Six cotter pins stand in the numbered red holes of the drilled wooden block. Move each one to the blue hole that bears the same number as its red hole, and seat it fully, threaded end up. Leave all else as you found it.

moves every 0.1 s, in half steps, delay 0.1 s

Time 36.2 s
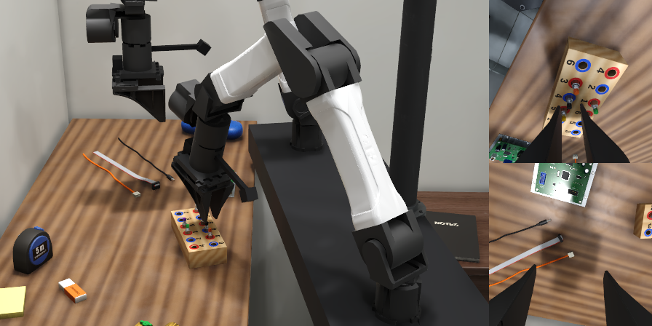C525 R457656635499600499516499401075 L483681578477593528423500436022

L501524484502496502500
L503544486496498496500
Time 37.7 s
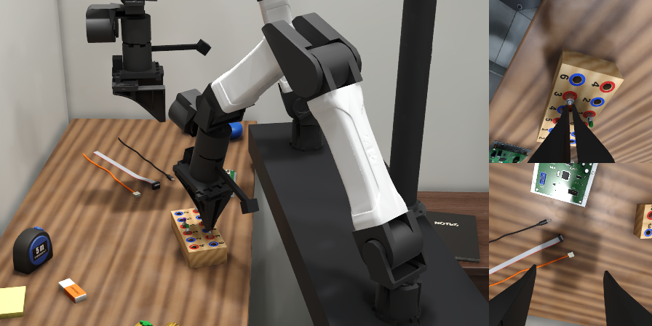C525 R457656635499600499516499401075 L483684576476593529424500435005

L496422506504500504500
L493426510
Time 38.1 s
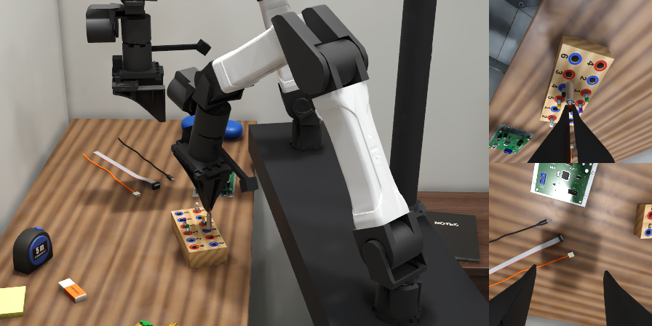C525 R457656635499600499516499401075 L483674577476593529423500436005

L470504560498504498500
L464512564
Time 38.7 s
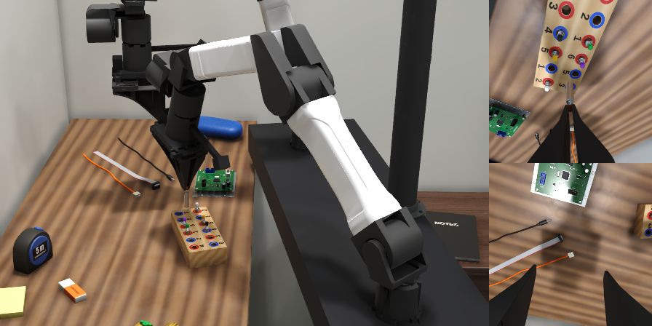C525 R457656635499600499516499401075 L471673595477593529422500437005

L488532529
L501546512
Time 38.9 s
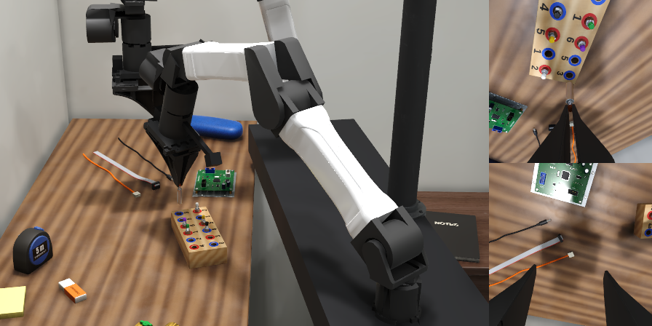C525 R457656635499600499516499401075 L468673599476592530422500437005

L506542502
L504532502498500498500
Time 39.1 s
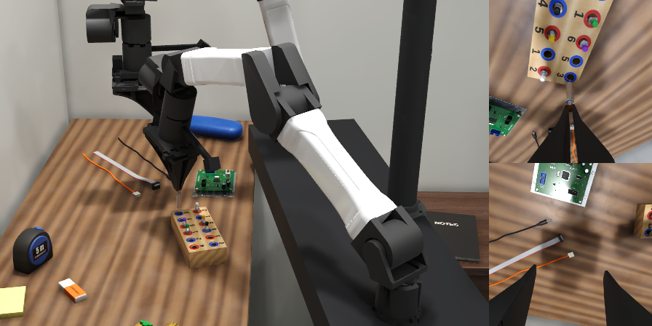C525 R457656635499600499516499401075 L468677599477593529422500438005

hold
hold
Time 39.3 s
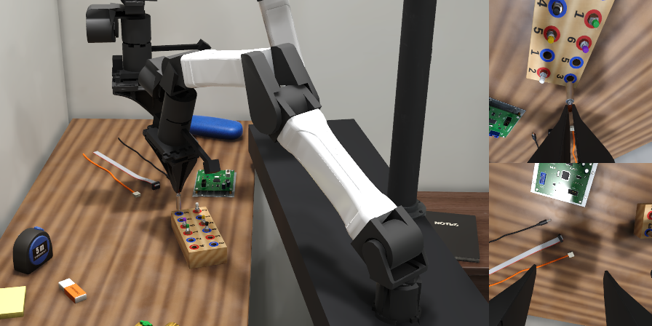C525 R457656635499600499516499401075 L468677600477593530422500438005

hold
L506534496494506496500
L503548492490510497500
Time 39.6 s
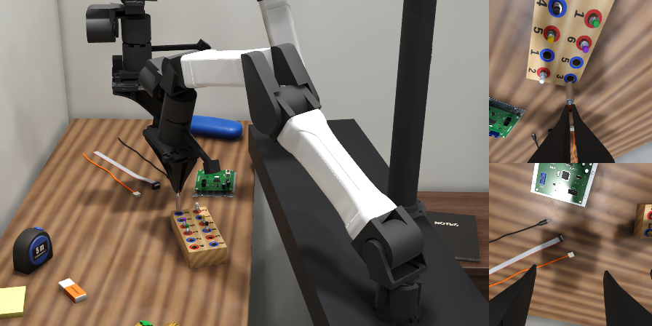C525 R457656635499600499516499401075 L468677600477593530422500438005

L506556494492506497500
L506552498498498496500
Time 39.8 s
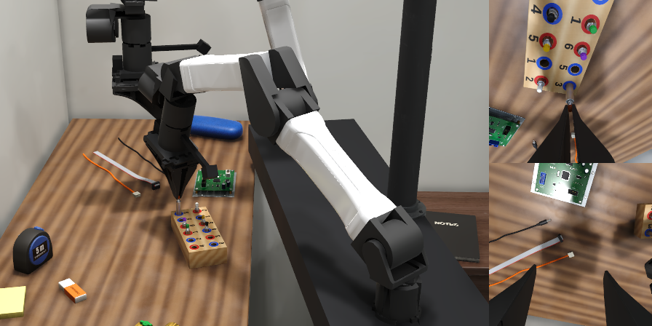C525 R457656635499600499516499401075 L468681599478593528420499440005

L506546498
L508542497
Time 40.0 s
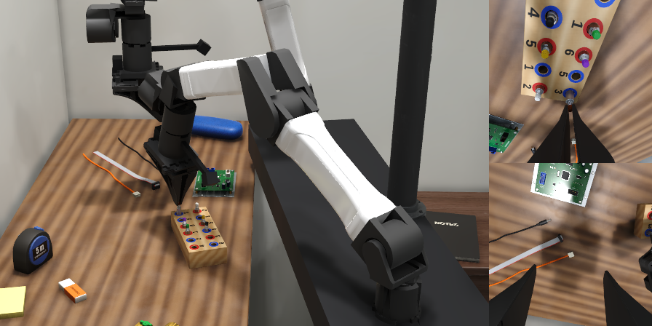C525 R457656635499600499516499401075 L468684599478593528421500439005

L506534496498498498500
L508530495
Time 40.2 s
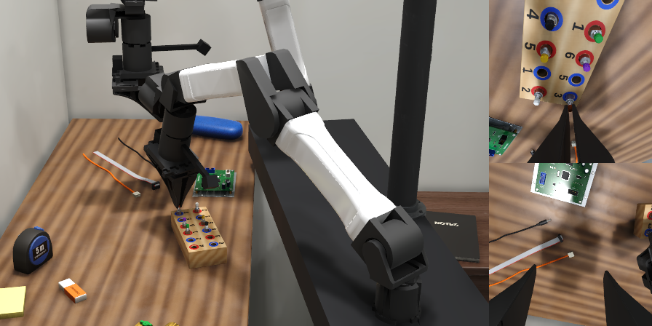C525 R457656635499600499516499401075 L468685599478593528421499439005

hold
hold
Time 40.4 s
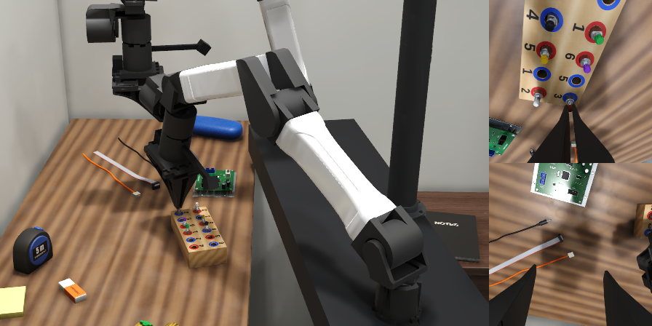C525 R457656635499600499516499401075 L468685599477593529421499439005

L506530494498498496517
hold
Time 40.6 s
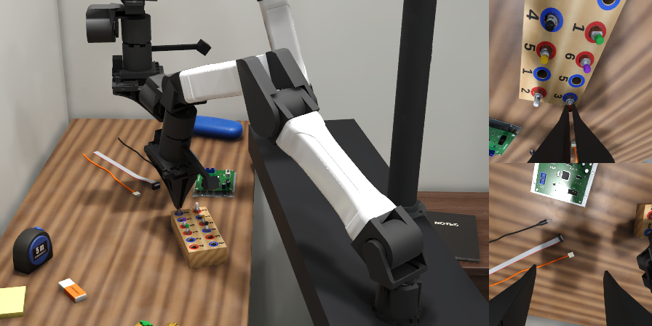C525 R457656635499600499516499401075 L468685599477593529421499439005

hold
hold
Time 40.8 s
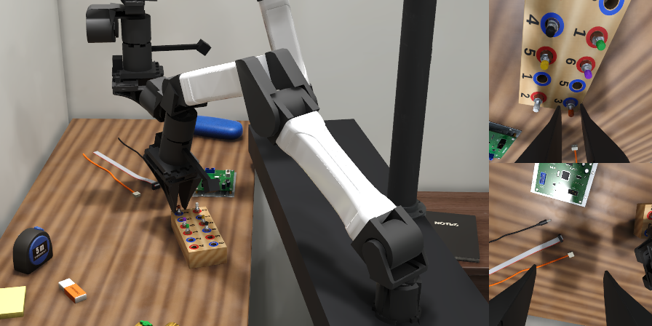C525 R457656635499600499516499401075 L468687599478593528421500439022

L502496500500500498500
L498460504502500502500
L511442509504502504500
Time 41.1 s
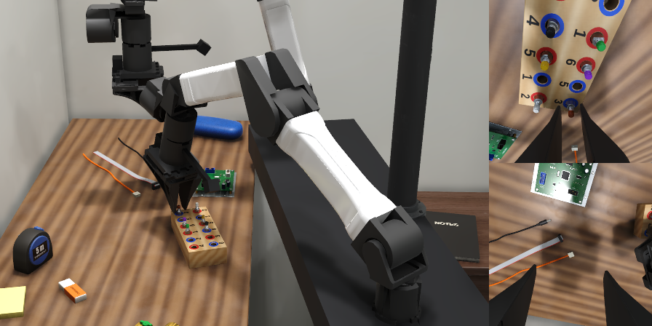C525 R457656635499600499516499401075 L468687598478593528421500439022

L529448514508502503500
L543462515510502503500
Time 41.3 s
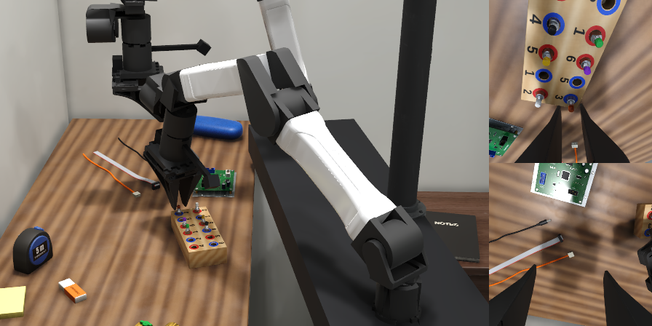C525 R457656635499600499516499401075 L469684599478593528421499439022

L539476518508504503500
L529498514504506504500
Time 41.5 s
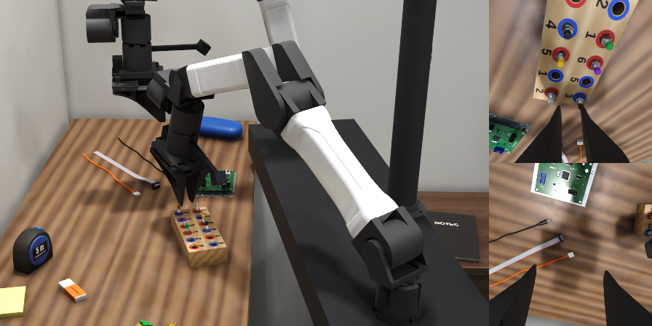C525 R457656635499600499516499401075 L473682599478593529420500440022

L521530511500504500500
L516540505498504498500
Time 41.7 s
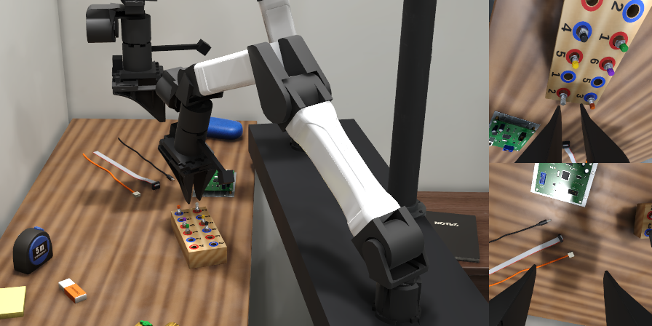C525 R457656635499600499516499401075 L476683600478593530419500441022

L508528505
L506524504
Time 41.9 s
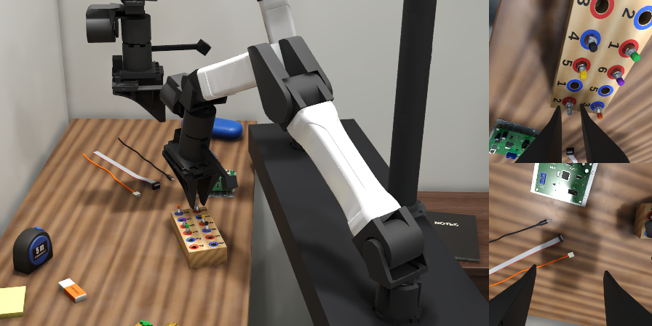C525 R457656635499600499516499401075 L477685601479593530419500442022

L508524497
hold
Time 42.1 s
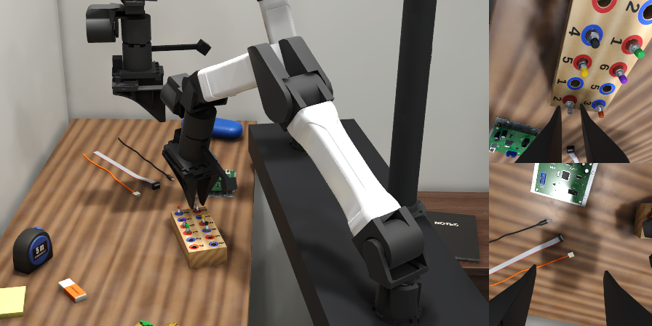C525 R457656635499600499516499401075 L477686601478592531418500442022

hold
L504510500498498498479
L502500500500496498500
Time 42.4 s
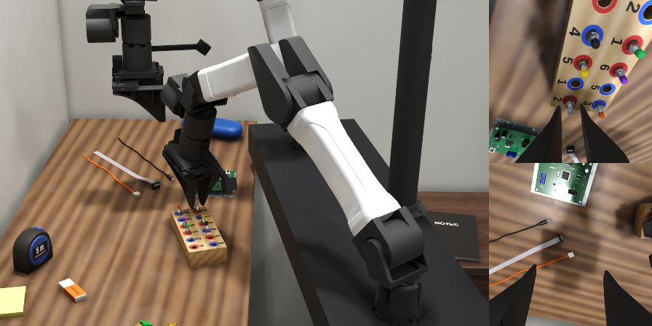C525 R457656635499600499516499401075 L477686601478592531418500442022

L502500502
hold
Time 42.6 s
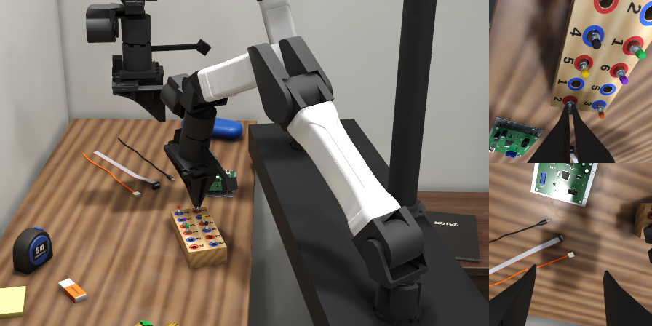C525 R457656635499600499516499401075 L477686601478592531419501441005

L502500500498498498500
L500494500498500498500
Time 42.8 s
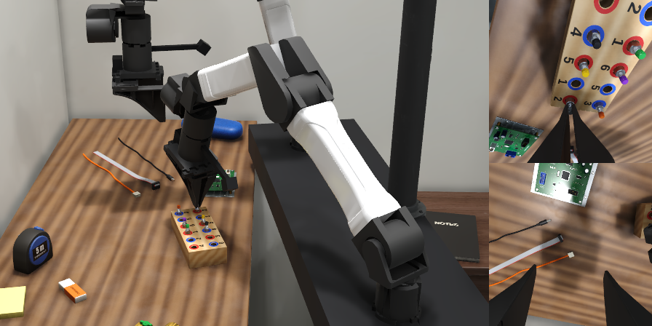C525 R457656635499600499516499401075 L477686601478593531419501441005

L498462504500500500500
L496430504504500502500
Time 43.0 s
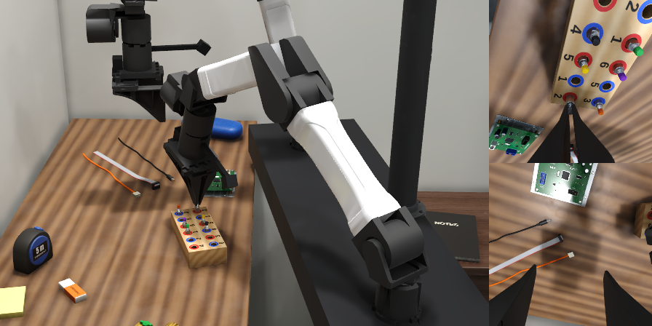C525 R457656635499600499516499401075 L476684601478593531419501441005

L498422494504498502500
L497428480
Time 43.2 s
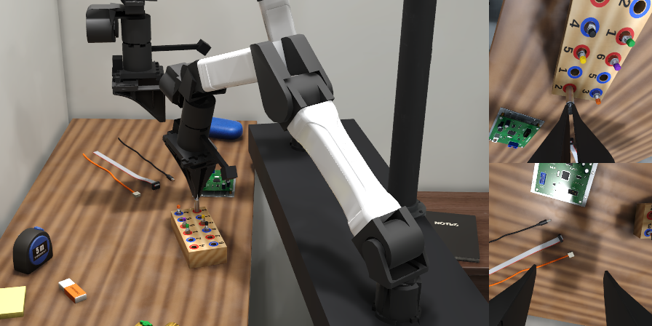C525 R457656635499600499516499401075 L476679601478593531419501441005

L492442466504496504500
L487456453506496506500
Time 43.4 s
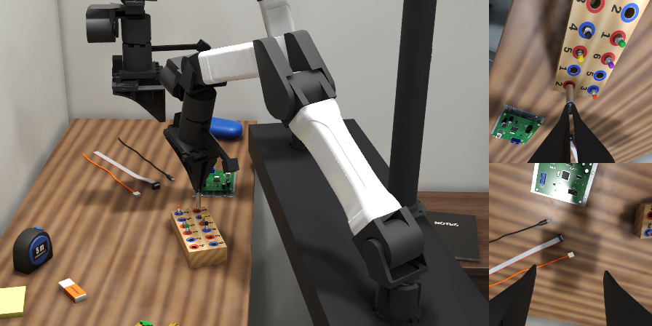C525 R457656635499600499516499401075 L477675599479593530420501440005

L488474435504494506500
L487484425504490504500
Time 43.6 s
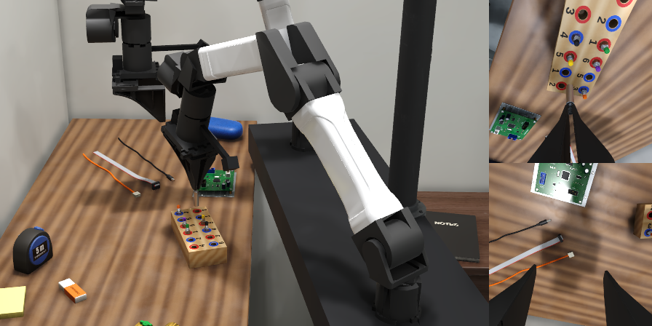C525 R457656635499600499516499401075 L476673593477592530421500439005

L489488423502486502500
L491488428502486502500
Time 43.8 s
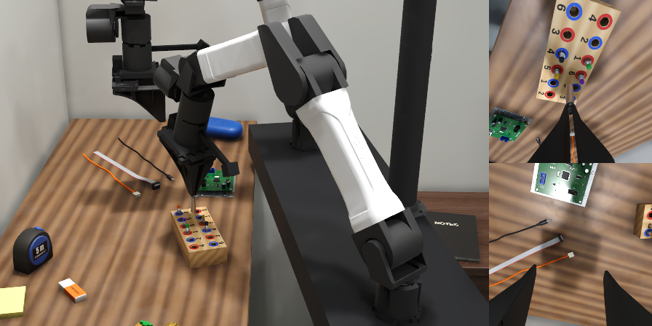C525 R457656635499600499516499401075 L475673585475592529423500436005

L496494442504490504500
L499504456504492504500
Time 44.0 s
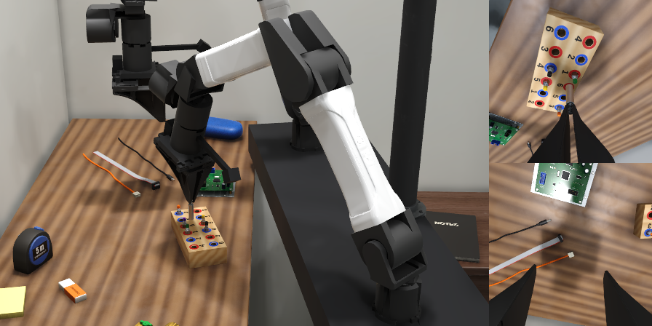C525 R457656635499600499516499401075 L474673579474593528426500433005

L498524470500494500500
L495538480498496496500
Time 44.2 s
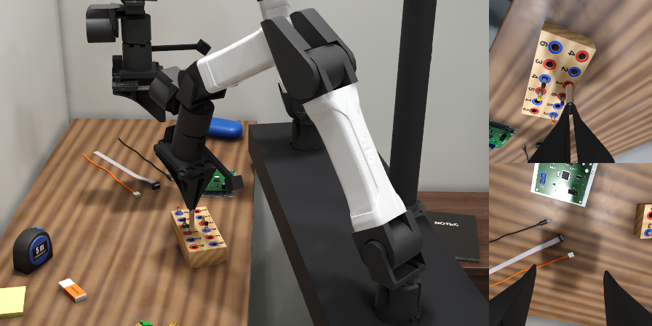C525 R457656635499600499516499401075 L475675575474593527427500431005

L491530489
L494526492
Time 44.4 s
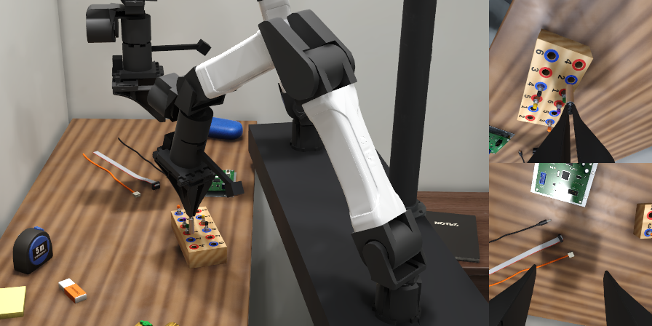C525 R457656635499600499516499401075 L474677573474593527428500430005

L499522492498498498500
hold
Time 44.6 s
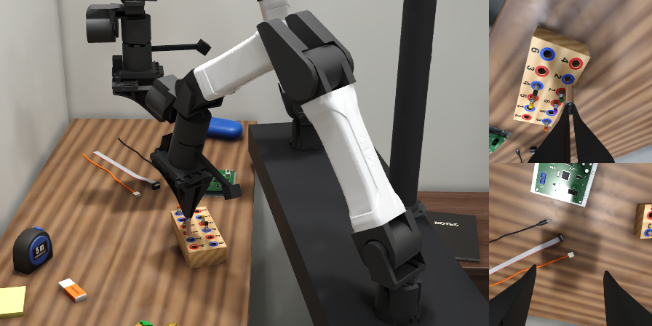C525 R457656635499600499516499401075 L474678573473592527429500430005

hold
L507534492495494492500
L511548491493492490500
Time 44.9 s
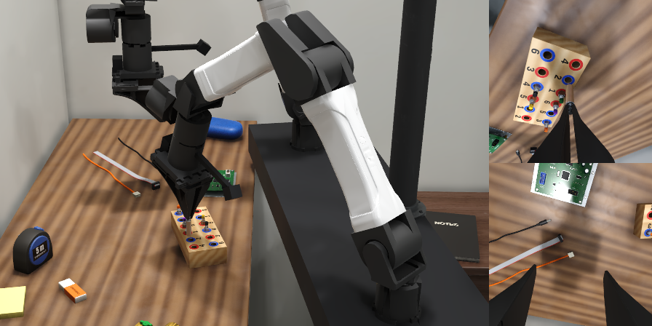C525 R457656635499600499516499401075 L474678573473592527429500430005

L507554492496496494500
L501550490498502500500
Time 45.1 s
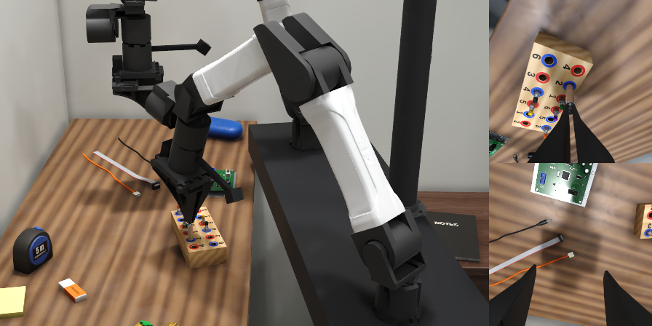C525 R457656635499600499516499401075 L474681573475593525430501428005

L505546492
L505536492
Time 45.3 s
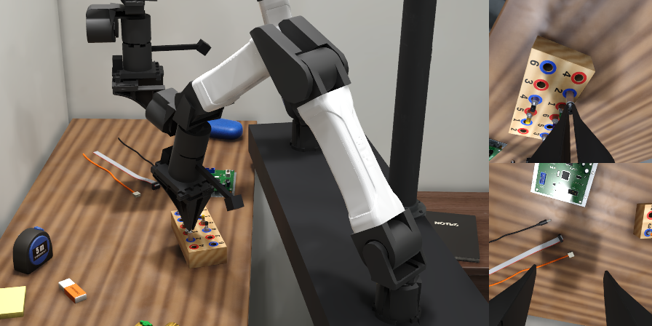C525 R457656635499600499516499401075 L474685573474593526430501429005

L503528490498500498500
hold
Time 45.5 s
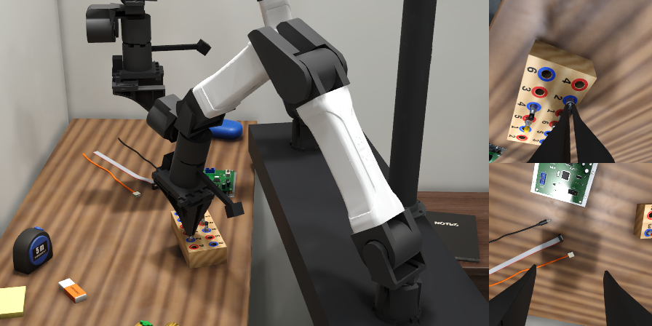C525 R457656635499600499516499401075 L474687573474593526430500429005

hold
L505524492498500498518
hold
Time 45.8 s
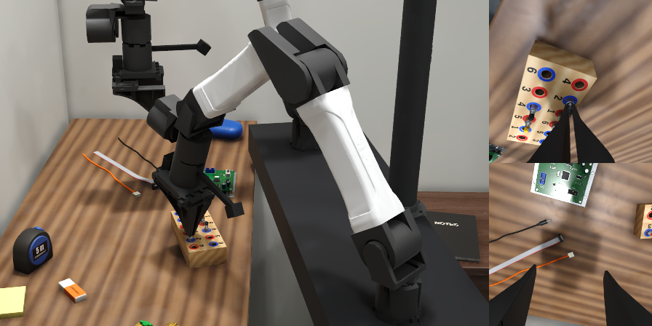C525 R457656635499600499516499401075 L474687573474593526430501429005

hold
hold
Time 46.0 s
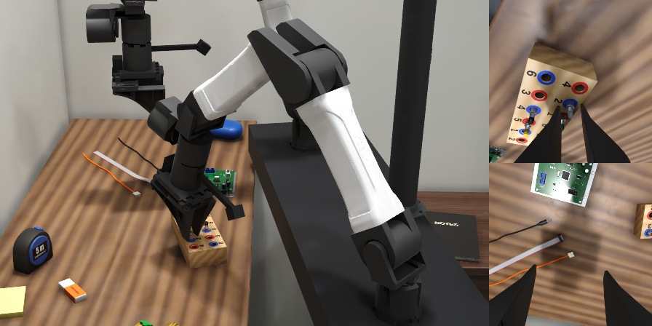C525 R457656635499600499516499401075 L475688573474593526430501429023

L500508496
L494478502500500500500
L493448508502500502500
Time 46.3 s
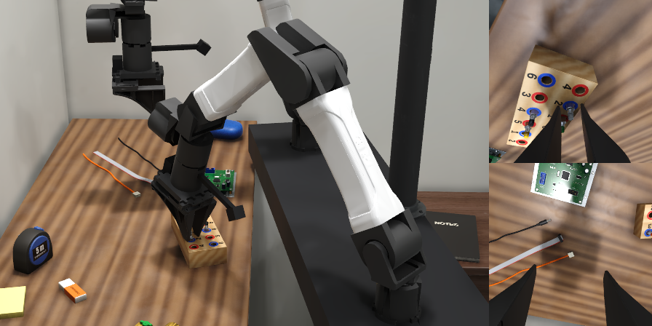C525 R457656635499600499516499401075 L475688572474593526430501429023

L493454520500506502500
L496474532498510500500
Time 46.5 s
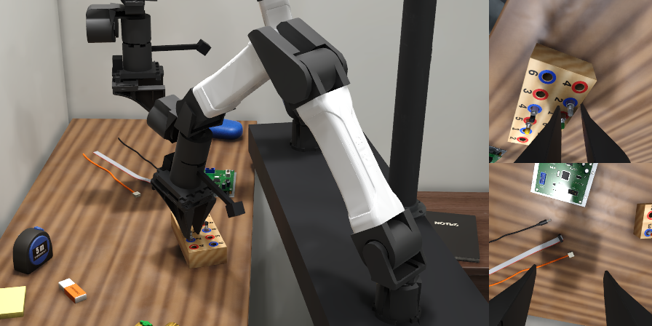C525 R457656635499600499516499401075 L475685573475593525429501429023

L487492545502510504500
L481510545504506506500
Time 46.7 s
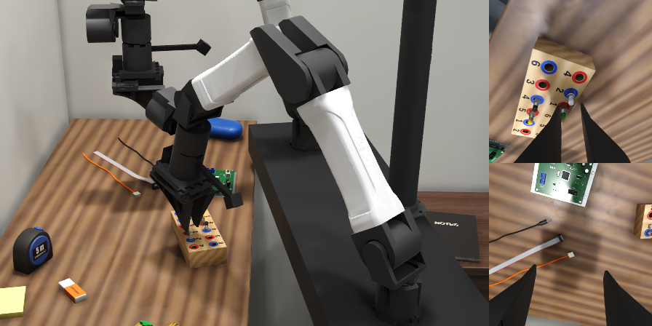C525 R457656635499600499516499401075 L475682575476594525428500431023

L493534522500504500500
L508548503496502496500
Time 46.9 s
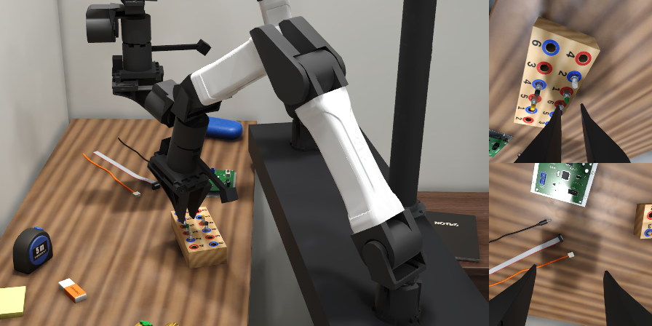C525 R457656635499600499516499401075 L473682579474592528427500432023

L514542497
L510528501498502498500
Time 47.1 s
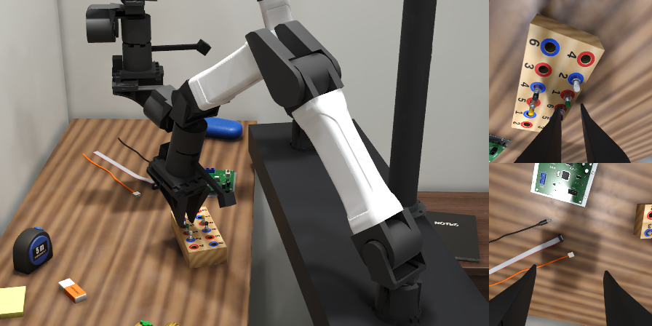C525 R457656635499600499516499401075 L473685579475593527426500432023

hold
L506516500
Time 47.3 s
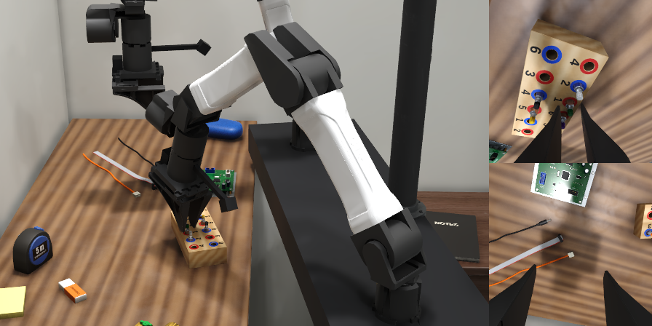C525 R457656635499600499516499401075 L473687580475593527426500433023

hold
L506516500
L506516500498500498478
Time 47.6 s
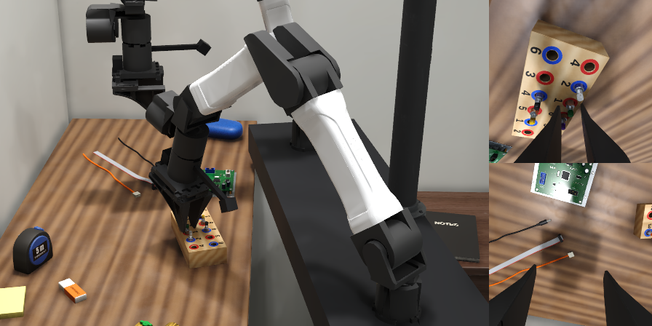C525 R457656635499600499516499401075 L473687580475593527426500433023

L502508500500498498500
L500500502
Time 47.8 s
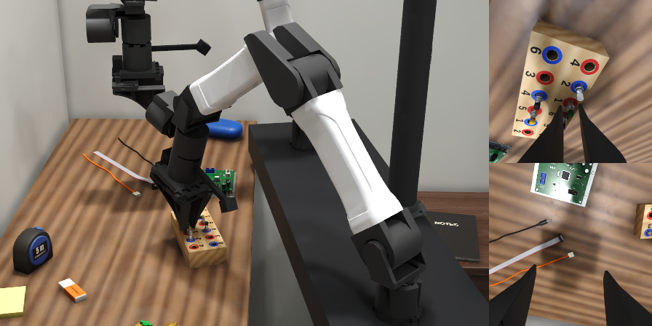C525 R457656635499600499516499401075 L473687579475593527426500432007

L502500502500498500500
L500498502
L496484504502498500500
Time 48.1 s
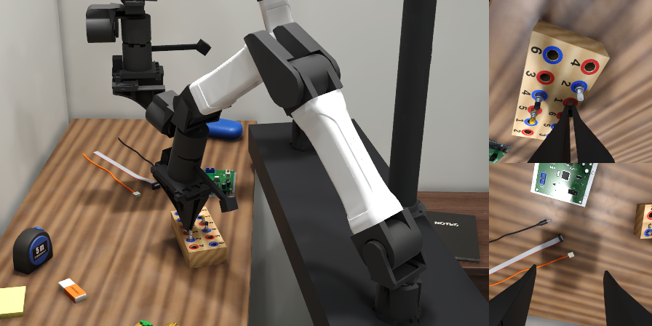C525 R457656635499600499516499401075 L473687579475593527427500432005

L495466508502500502500
L497448510
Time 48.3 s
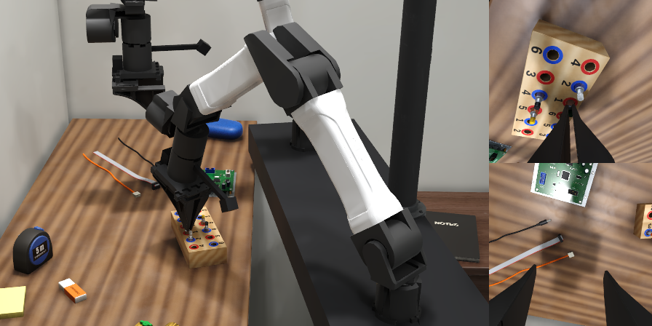C525 R457656635499600499516499401075 L473686579475593527427500432005

L496432506
L501420510506502504500
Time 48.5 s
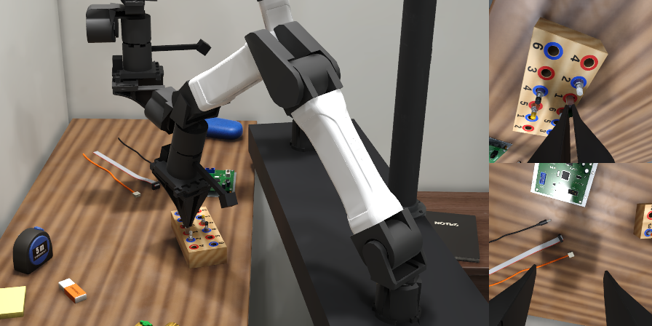C525 R457656635499600499516499401075 L473684580476593526427500432005

L505422518506504504500
L514454529502506502500
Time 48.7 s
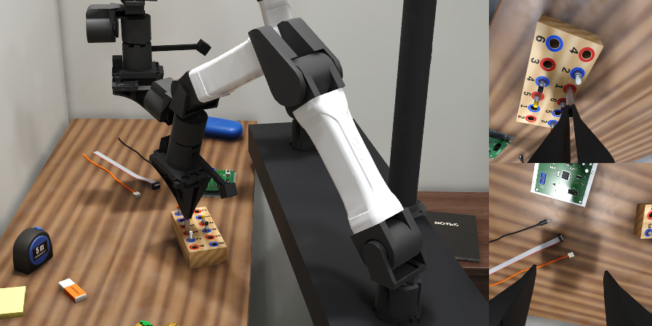C525 R457656635499600499516499401075 L473679580476593526427500432005

L521486541498510498500
L523502551498512496500
